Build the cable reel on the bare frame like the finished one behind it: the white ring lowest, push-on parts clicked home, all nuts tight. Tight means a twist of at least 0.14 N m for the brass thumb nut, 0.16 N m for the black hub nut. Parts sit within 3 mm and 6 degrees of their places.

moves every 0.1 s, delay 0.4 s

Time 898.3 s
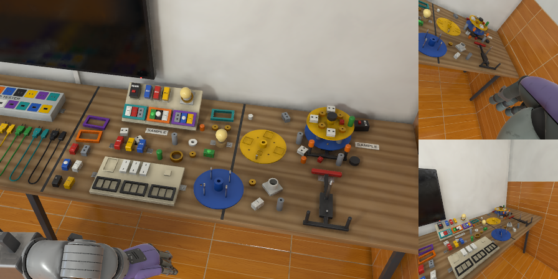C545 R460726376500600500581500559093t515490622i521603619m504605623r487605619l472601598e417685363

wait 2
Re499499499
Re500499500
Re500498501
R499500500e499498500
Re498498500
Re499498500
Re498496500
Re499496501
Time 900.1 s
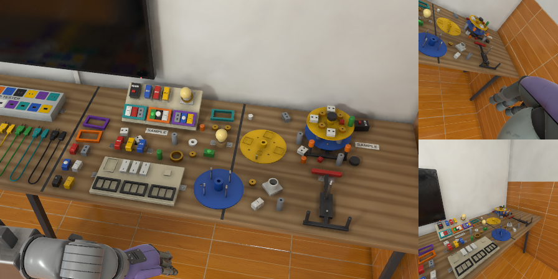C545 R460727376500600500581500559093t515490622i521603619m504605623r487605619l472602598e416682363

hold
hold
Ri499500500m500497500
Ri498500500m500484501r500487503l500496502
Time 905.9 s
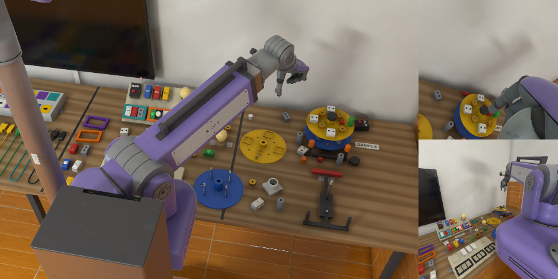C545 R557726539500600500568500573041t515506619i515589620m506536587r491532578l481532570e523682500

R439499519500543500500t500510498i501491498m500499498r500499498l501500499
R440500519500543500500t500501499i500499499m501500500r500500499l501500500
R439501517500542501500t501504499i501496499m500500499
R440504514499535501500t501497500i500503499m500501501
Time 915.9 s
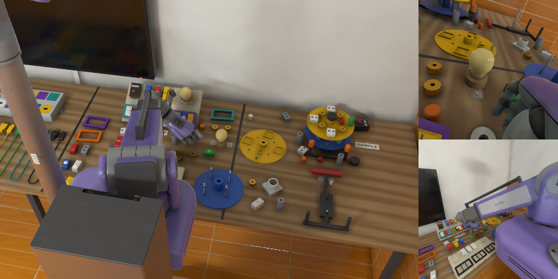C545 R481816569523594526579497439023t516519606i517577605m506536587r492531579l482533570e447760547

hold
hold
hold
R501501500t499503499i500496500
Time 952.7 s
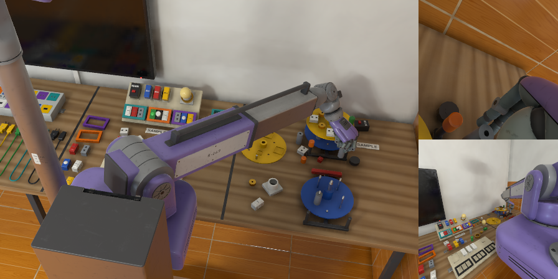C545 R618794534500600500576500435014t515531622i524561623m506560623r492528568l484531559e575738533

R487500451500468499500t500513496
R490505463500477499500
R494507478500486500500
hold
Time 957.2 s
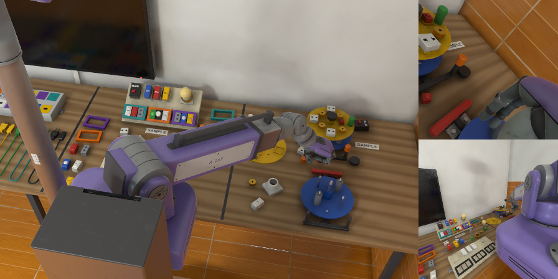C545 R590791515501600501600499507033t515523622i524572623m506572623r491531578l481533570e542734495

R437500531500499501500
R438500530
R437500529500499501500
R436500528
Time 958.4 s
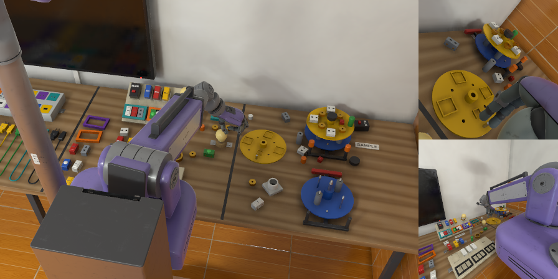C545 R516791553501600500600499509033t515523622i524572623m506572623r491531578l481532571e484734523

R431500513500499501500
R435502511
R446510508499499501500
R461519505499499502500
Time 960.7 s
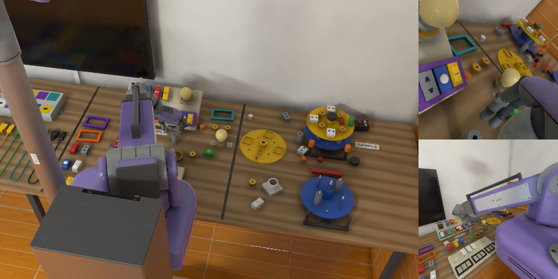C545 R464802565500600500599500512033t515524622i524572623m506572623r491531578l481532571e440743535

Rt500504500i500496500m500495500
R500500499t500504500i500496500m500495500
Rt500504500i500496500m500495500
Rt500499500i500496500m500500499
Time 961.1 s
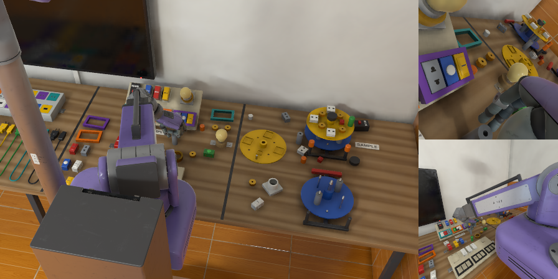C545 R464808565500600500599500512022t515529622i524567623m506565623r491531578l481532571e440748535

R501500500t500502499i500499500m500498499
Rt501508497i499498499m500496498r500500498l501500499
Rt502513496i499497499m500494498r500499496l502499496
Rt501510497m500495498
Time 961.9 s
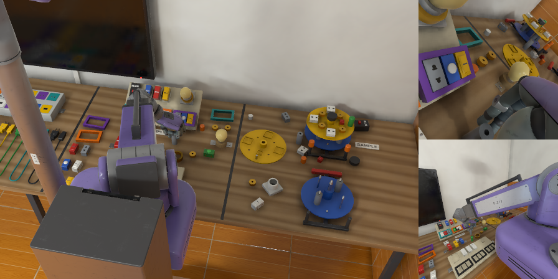C545 R464809565500600500599500512015t515532622i524563623m506561623r492531577l482532569e440749535

R504447500r500499496l501500497
R513440500t500509497i499495499r500499496l501500497
R526441500t500511496m499494498r500499496
R543452501500499500500t501512496i499494499m499493498r500499496l500500498
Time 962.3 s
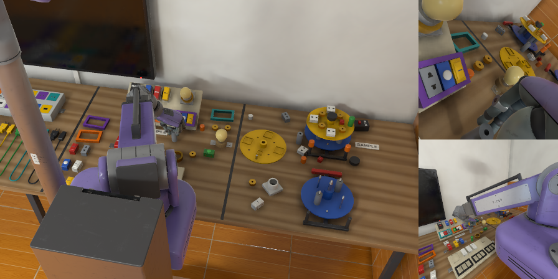C545 R464803565500600500599500512014t515532622i524563623m507561623r492530572l483530563e440745535

R557466500r500500496
R566483498500498499500l500501499
R569493495r500500497l500501499
R570498491501498499500
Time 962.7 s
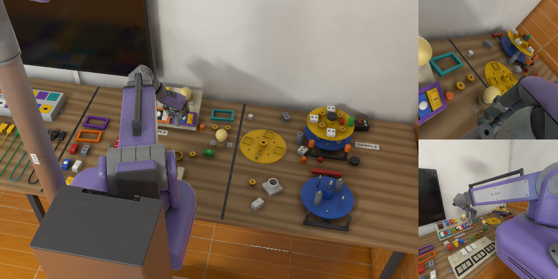C545 R470781565500600500599500512014t515533622i524563623m506561623r492528568l484530559e444728534

R571499488
R570500484
R569500481500499499500
R568500478
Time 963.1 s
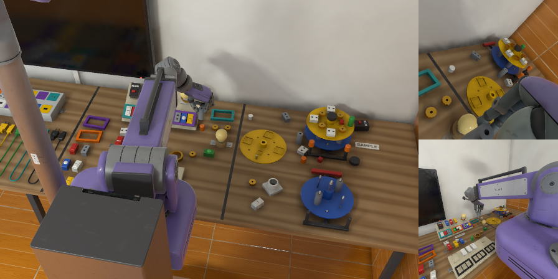C545 R491775564500600499599501514014t515533622i524562623m506560623r492528565l483530557e462721532

R567500475500498499500
R566500472
R564500469500499499500
R563500466500499499500
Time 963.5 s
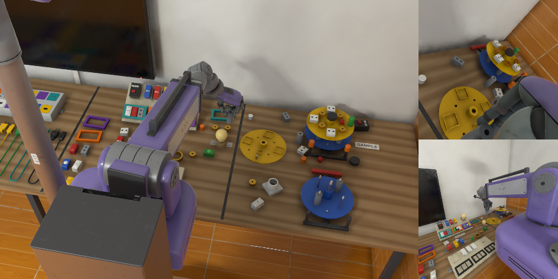C545 R520775557499600500599501516014t515533622i524562623m506560623r492528564l483531557e483720527

R562500464t500511496r500501498
R560500461500499499500
R558500459500499499500
R556500456500498499500
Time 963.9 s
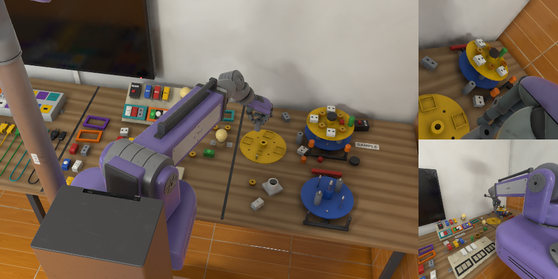C545 R544775547499600500598501518014t515533622i524562623m506560623r492528564l483531557e503720518

R554500454
R552500452
R550500450500499499500
R547500448
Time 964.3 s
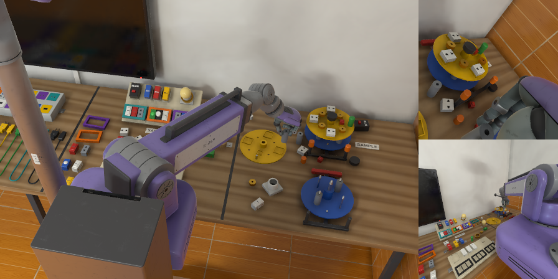C545 R564775534499600500598501519013t515533622i524562623m506560623r492529564l483531557e521720506

R545500446
R542499444499499499500
R540501444
R534507448500499500500
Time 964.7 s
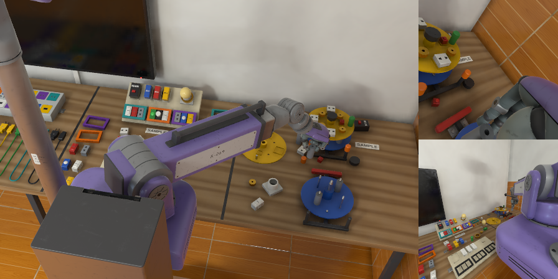C545 R583775515499600500598500521013t515533622i524562623m506560623r492529564l483531557e537721491

R527515456500499500500
R517523470
R508525485
R502517496
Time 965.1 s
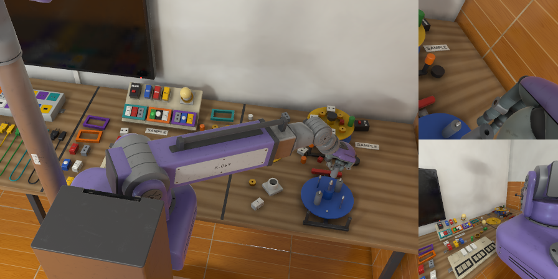C545 R601775491500600500597500523013t515533622i524562623m506560623r492529564l483531557e550721474

Rt499509497i499495499m500494497
R499500500t499507498i500496499m500495498
Rl501500501
Ri500497499
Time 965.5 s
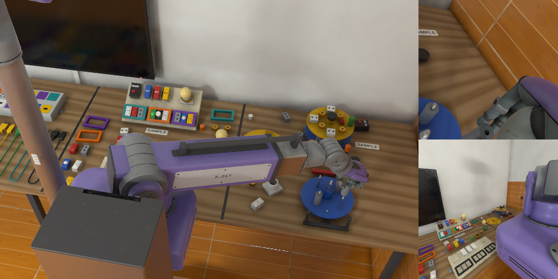C545 R607782481499600500597501524013t515533622i524562623m506560623r492529564l483531557e557727464

hold
hold
R499498501
hold
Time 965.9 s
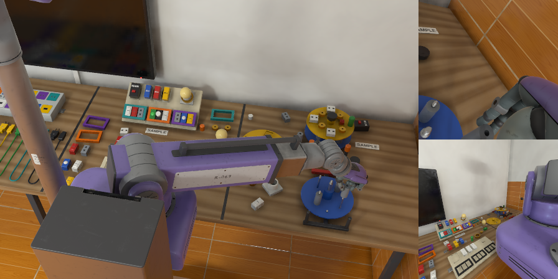C545 R607784481500600500597500524014t514532622i524561623m506560623r493529564l483531557e557729464

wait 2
R499503500500500499500
R499506500500500498500
R499509500
R500510500
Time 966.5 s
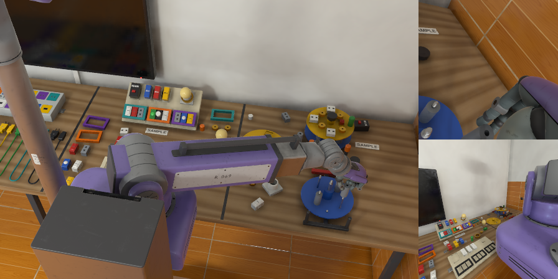C545 R607784481500600500597500524014t514532622i524561623m506560623r493529564l483531557e557728464

R500517500
R500523500
R500529500t501508497r499500500
R499530500
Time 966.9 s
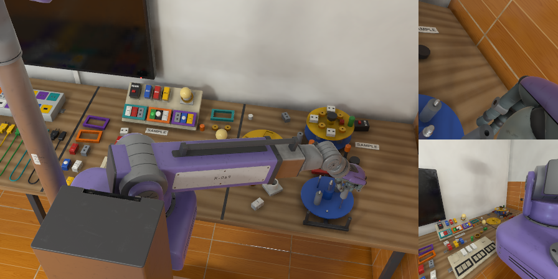C545 R607787481501600500597499524014t514532622i524561623m506560623r493529564l483531557e556730464

R499526500
R499518500
R500510500
hold
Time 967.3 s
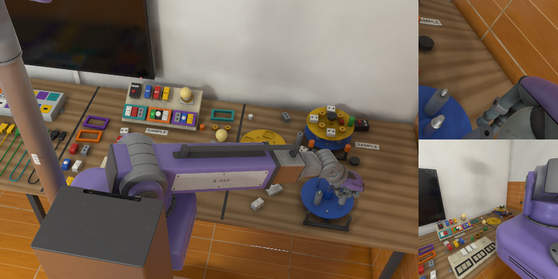C545 R607796481501600500597499524014t514532622i524561623m506560623r492529564l483531557e557737464

hold
R499499500
hold
Rt501504499i499499500m500498499
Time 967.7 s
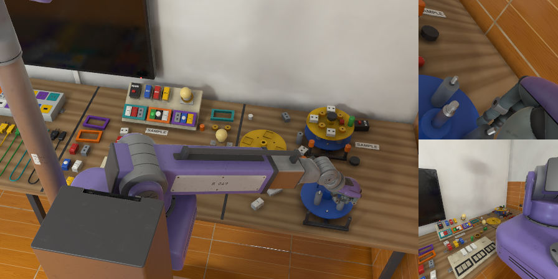C545 R607803481501600500597499524014t514532622i524561623m506560623r492529564l483531557e557744464

R500499500t499500500i500499500m500499500l501500500
R500498500t500499500i500501500m500501500l501500500
Rm500501500l500500501
Rt500499500i500502501m500502500l500500501
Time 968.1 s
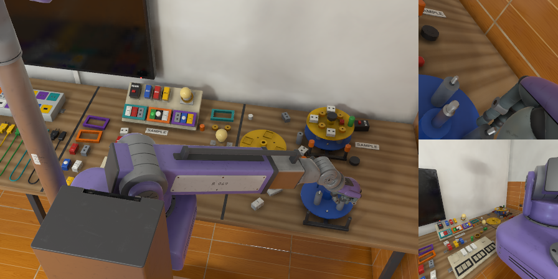C545 R607802481501600500597499524014t514532622i524561623m506560623r492529564l483531557e557744464

Rl500500501
Rt500495500i500505500m500505500r500500501
Rt501494500i500507500m500508500r500501507l500501504
Rt501496500i500506500r500501506l500501508
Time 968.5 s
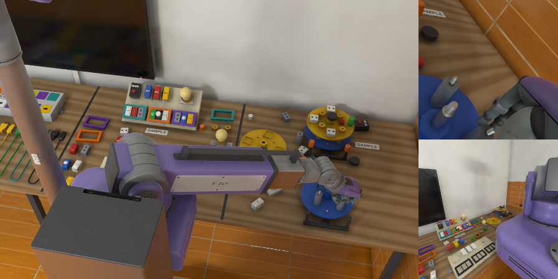C545 R607802481501600500597499524017t514530622i524563623m506562623r492529564l482531557e557744464

Rl501500508
Rt500502500i500499499m500499499r499502507l500501509
R499492500t500499500i500501499m500501499r499501506l500500505
R499480501t500498500i500502500m500502500l500501504
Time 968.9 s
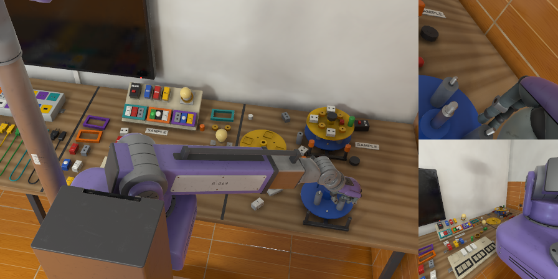C545 R607802481501600500597499524028t514526622i524568624m506568623r492529568l482531559e557744464

R497466508500504500500r500500502l500501502
R495457518500509500500l500501502
R490460535500517500500
R486471550500524500500
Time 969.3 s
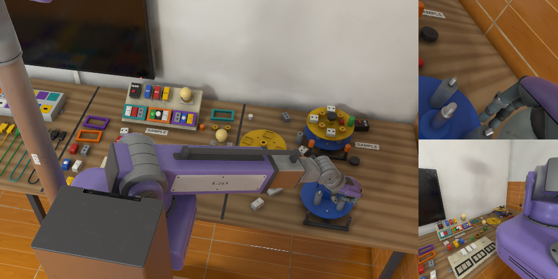C545 R607801481501600500597499524030t515525622i524570623m506570623r491531576l482531568e557743464

R482484561500530500500
R481493566500533500500
R481498567500534500500
R481499567500534500500
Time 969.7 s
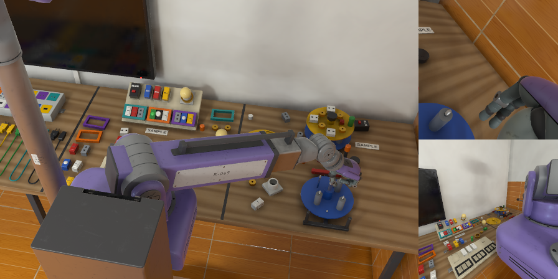C545 R605787487501600500599499513033t515524622i524572623m506572623r491531578l481532570e555732472

R481499567500534500500
R481500566501533501500
R481501567501533501500
R481501567501533501500
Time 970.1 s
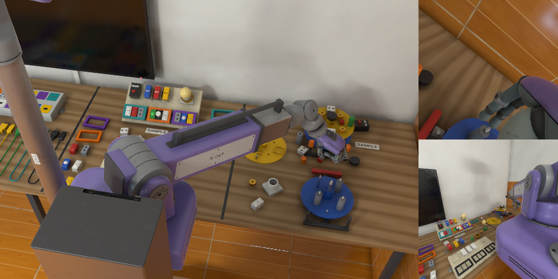C545 R598784515501600499594499467033t515524622i524572623m506572623r491531578l481532570e550729502

R482506563501531501500
R484513557501529501500
R487525545501523501500
R491534533501517501500
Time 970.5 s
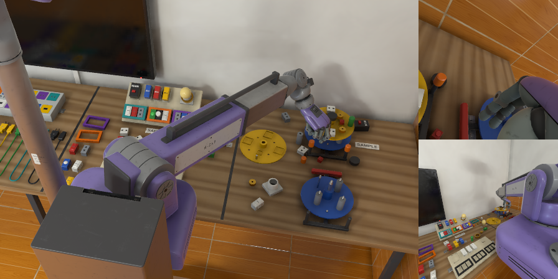C545 R591783540501600499571498430033t515523622i524572623m506572623r491531578l481532570e551729535

R495537518501510501500
R498534508
R499523502
hold
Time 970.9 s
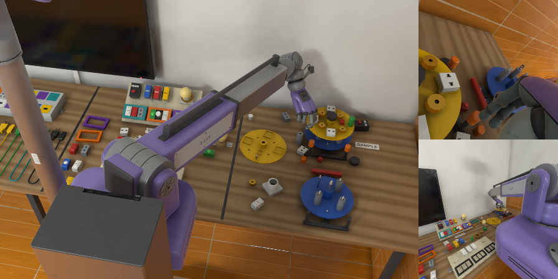C545 R586790561501600499543499410033t515523622i524572623m506572623r491531578l481532570e555734563

hold
hold
hold
hold
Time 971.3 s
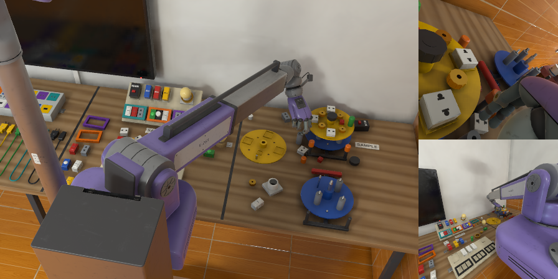C545 R585801565500600499537499407033t515523622i524572623m506572623r491531578l481532570e556745570

R500499498
hold
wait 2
R500508499t500503500i500496500m500497500
R500518499t500505500i500494500m500494500
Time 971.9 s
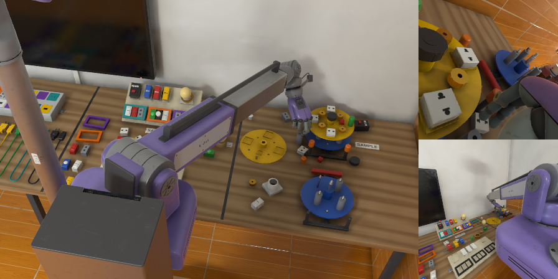C545 R585801564500600500537500407033t515523622i524572623m506572623r491531578l481532570e556745569

R500520499i500494500
R500515500t500504500i500494500m500494500
Rt500504500i500494499m500494499
R499502499t500504500i500494499m501494500
R499499499t500504500m501495500
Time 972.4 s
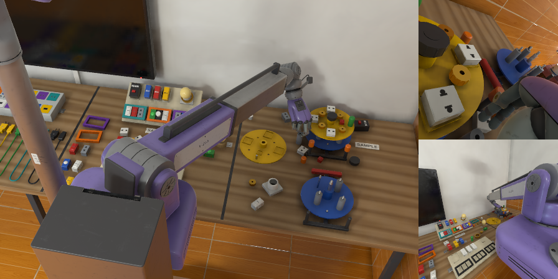C545 R585805564500600500537500407028t515526622i524569623m506569623r491531578l481532570e557748569

Rt500499500i499500500m501500500
Rt500505498i499501500m500499498r500500499l501500500
Rt501510497i499499500m499496498r500499496l501500497
Rt501509497l502499496
